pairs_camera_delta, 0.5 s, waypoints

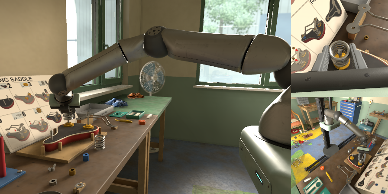R -347 61 836, -24 47 85, 96 -1 28, 38. Base. Camera 313, 3 -99 -15

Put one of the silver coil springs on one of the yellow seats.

position x=+0 y=+22 z=+3 rotation rx=+0.0 ry=+0.0 rz=+0.1 grip=+16
